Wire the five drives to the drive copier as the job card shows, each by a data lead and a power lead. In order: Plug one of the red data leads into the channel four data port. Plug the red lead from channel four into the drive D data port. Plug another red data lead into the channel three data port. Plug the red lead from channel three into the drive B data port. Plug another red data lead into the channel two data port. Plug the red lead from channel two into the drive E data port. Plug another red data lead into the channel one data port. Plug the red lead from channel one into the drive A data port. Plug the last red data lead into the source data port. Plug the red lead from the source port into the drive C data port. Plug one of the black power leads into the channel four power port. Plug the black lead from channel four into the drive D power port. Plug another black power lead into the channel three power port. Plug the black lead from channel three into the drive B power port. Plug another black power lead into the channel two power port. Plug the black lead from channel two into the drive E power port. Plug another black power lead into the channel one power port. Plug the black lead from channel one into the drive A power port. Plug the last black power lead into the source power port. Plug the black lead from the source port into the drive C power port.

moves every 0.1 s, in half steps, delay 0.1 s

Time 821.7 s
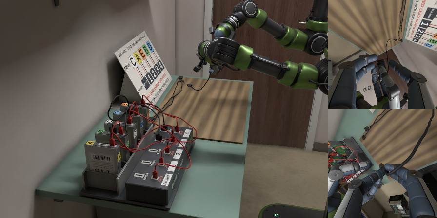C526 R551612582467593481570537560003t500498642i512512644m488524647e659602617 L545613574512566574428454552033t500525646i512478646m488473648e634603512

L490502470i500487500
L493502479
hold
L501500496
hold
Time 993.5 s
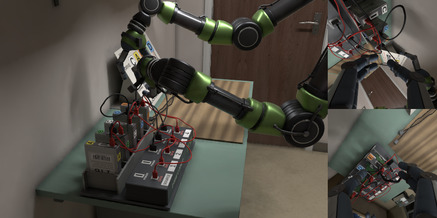C526 R476607546499600499582501557070t500456645i512543646m488543646e573578557 L486604503479564573436434539020t500519645i512483647m488483647e590612453

R574482608490496521500
R589494601489494520500
R603502586489494520500
R614508572489494520500
R624512551489496520500
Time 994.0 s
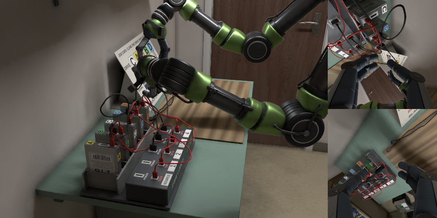C526 R492604567484598491578518559070t500456645i512543646m488543646e587593568 L486604503479564573436434540020t500519645i512483647m488483647e590612453

R631514532489496520500
R635516511489496520500
R636518495490494519500
R634520480492496514500
R631520471493496510500
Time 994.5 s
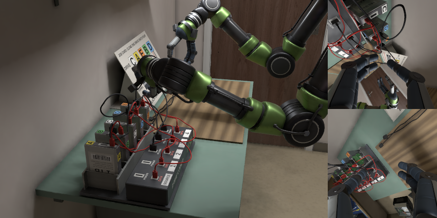C526 R518607571470594484573534560070t500456645i512543646m488543646e612609570 L486604503479564573436434540020t500519645i512483647m488483647e590612453

R628520463
R625518457
R618518456
R606514460
R573510474
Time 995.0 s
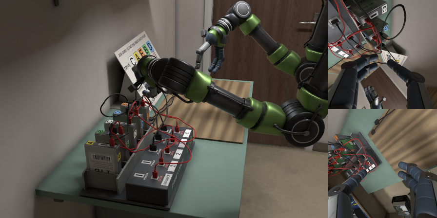C526 R542611564467592482571538560070t500456645i512543646m488543646e638617563 L486604503479564573436434540020t500519645i512483647m488483647e589612453

R539506485
hold
hold
hold
hold
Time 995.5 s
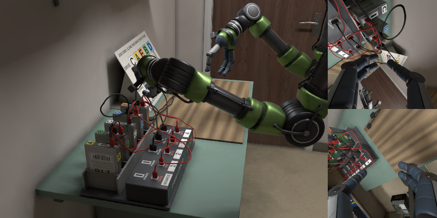C526 R549612561467593481571537560070t500456645i512543646m488543646e647618560 L486604503479565573436434540020t500519645i512483647m488483647e589612453

hold
hold
L503498497
R501500499
hold
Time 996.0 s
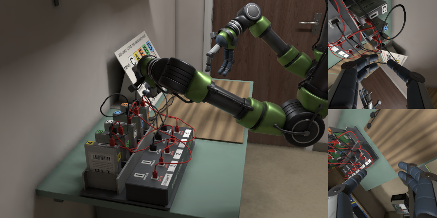C526 R549612561467593481571537560070t500456645i512543646m488543646e647618560 L486604503479565573436434540020t500519645i512483647m488483647e589612453

hold
hold
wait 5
L518498498480502500500t500503500i500496500m500496500
L532498495459506499500t500510500i500489500m500489500
R503498500 L542506491442504494500t500510500
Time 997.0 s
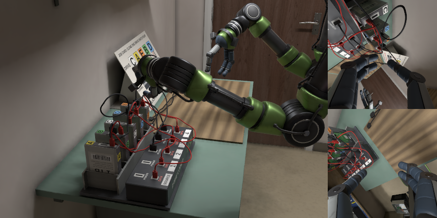C526 R549613561467593481571537560070t500456645i512543646m488543646e647618560 L487604503479568570437436543024t500521645i512481647m488480647e589612453

L544516487435502490500
L544528484435498484500
L542534482435494481500
L542536480436490477500
L544536478437486475500
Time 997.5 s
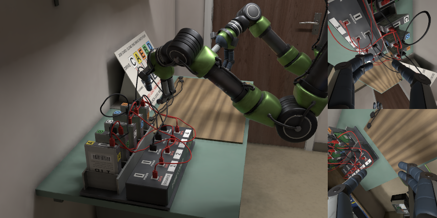C526 R549612561467593481571537560070t500456645i512543646m488543646e647618560 L496611499488595530431470566041t500530645i512472647m488472647e586611458

L548534477439480474500
L548532477443478475500
L537520483460482484500
L521510490477490492500
hold
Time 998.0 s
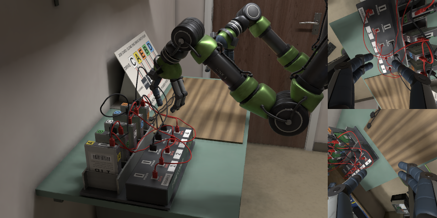C526 R549612561467593481571537560070t500456645i512543646m488543646e647618560 L504617494500600496422503562041t500530645i512472647m488472647e585610464

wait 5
L501498501
hold
hold
R501494499 L501494499
R501482499e500482500 L501482499e497482500
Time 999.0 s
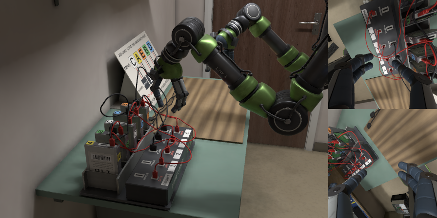C526 R549612561467593481571537560070t500456645i512543646m488543646e647618560 L504617494500600495421504562041t500530645i512472647m488472647e585610464

R503462500e500464500 L501464499e497462500
R503446500e499448501 L501446499e496446501
R503436500e496444501 L503436500e494442503
R503436500e494444503 L503436500e494442503
R501444499e500444500 L503444500e499444501
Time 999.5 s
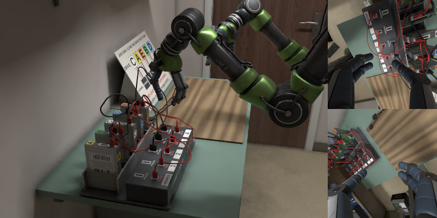C526 R549605561467593481571537560070t500456645i512543646m488543646e646611560 L504610494501600495421504562041t500530645i512472647m488472647e585603464

R501462499e504454499 L503462500e503456500
hold
hold
L501498499
hold
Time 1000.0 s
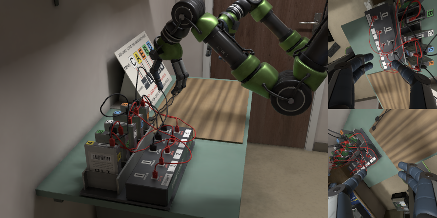C526 R549598561467593481571537560070t500456645i512543646m488543646e647603560 L504602494501600495421504562041t500530645i512472647m488472647e585595464

hold
hold
B500499500
B500494500
B500484500
B500472500
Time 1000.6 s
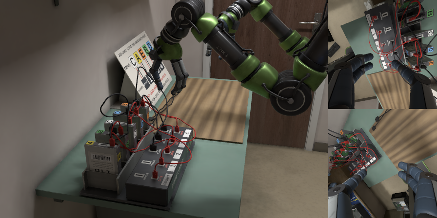C526 R549598561467593481571537560070t500456645i512543646m488543646e647603561 L504602494501600495421504562041t500530645i512472647m488472647e585595465

R506500511499500501500 B501462500
B501453500
B501446500
B500440501
B501437501
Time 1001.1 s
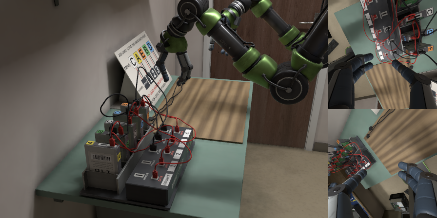C526 R555598582467592481571538560070t500456645i512543646m488543646e653603581 L510602515500600495421504562041t500530645i512472647m488472647e591595485

B501436501
B501438500
B500440500
B500445500
B501452500
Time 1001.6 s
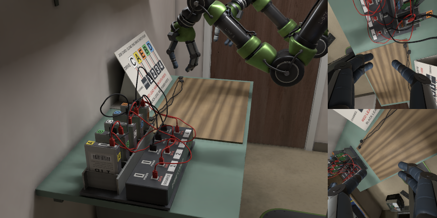C526 R563598614467592481570538560070t500456645i512543646m488543646e661603613 L518602548500600494421504561041t500530645i512472647m488472647e600595517

B501460500
B500469500
L500500492 B500480500
hold
hold
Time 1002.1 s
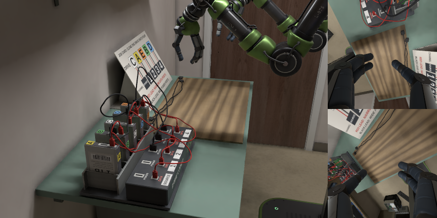C526 R568598634467592481570538560070t500456645i512543646m488543646e666603632 L524602567500600494421504561041t500530645i512472647m488472647e605595536

hold
hold
R503500503
hold
hold
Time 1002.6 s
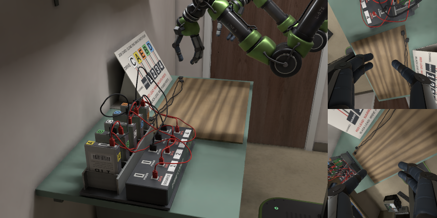C526 R568598632467592481570537560070t500456645i512543646m488543646e666603632 L523602566501600495421504561041t500530645i512472647m488472647e605595536

hold
hold
hold
hold
hold
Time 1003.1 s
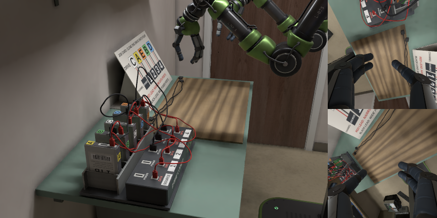C526 R568598633467592481570538560070t500456645i512543646m488543646e666603632 L523602566500600495421504561041t500530645i512472647m488472647e605595537

hold
hold
hold
L482516516500498500500
L459536533500496500500
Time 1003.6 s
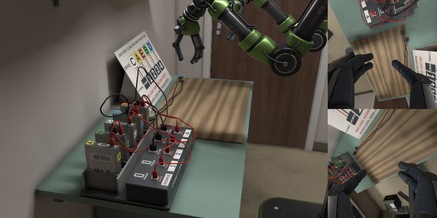C526 R568598633467592481570538560070t500456645i512543646m488543646e666603632 L524602566500600495421504561041t500530645i512472647m488472647e605595537

L438556549500494500500
L429568556500494500500
L424578558500494500500
L427586555500492503500
L431594548500492503500
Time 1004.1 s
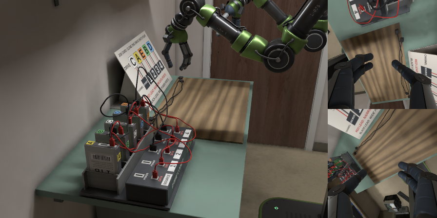C526 R568598633467592481570538560070t500456645i512543646m488543646e666603632 L510615576502600494419505558041t500530645i512472647m488472647e597591541

L437602539500492503500
L442610530501494501500
L448614525501494501500
L456614516
L462612510
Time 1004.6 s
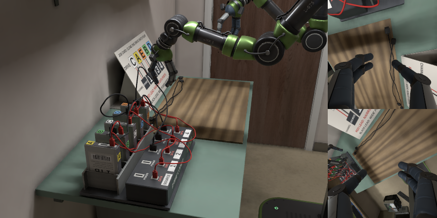C526 R568598633467592481570538560070t500456645i512543646m488543646e666603632 L499634583502600494416505554041t500530645i512472647m488472647e592587545

L469602503500498503500
L476588499
L486560497
hold
hold
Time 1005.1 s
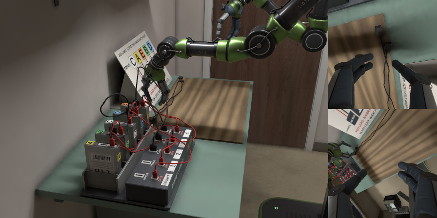C526 R568598633467592481570538560070t500456645i512543646m488543646e666603632 L492654585502600494415505553041t500530645i512472647m488472647e585582547

hold
hold
L493490496501514501500
L484482490501528501500
L477476486501538501500
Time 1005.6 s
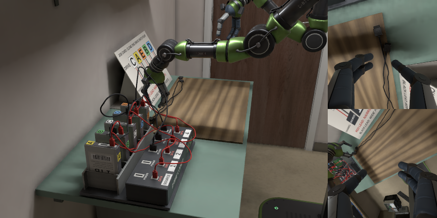C526 R568598633467592481570538560070t500456645i512543646m488543646e666603632 L491655584501600494417504556041t500530645i512472647m488472647e584582546

L476474485500540500500
L479474485500542500500
L479474485500540500500
L486478489501530501500
hold
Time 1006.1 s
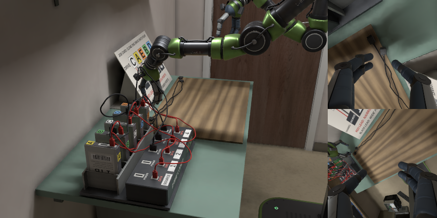C526 R568598633467592481570538560070t500456645i512543646m488543646e666603632 L486650582499600494434504575041t500530645i512472647m488472647e580578545

hold
hold
L501498499
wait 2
R503504500 L503502500
R503516500e497518500 L503516500e494512503
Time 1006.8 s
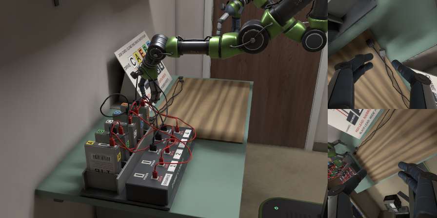C526 R568598633467592481570538560070t500456645i512543646m488543646e666603632 L485649581499600495440503580041t500530645i512472647m488472647e578577544

R503534500e497536500 L503534500e494530503
R501550499e497550500 L503550500e494544503
R501554499e497554500 L501554499e496550501
R501548499e493554502 L501548499e496550501
R503532500e493538502 L501532499e497536500
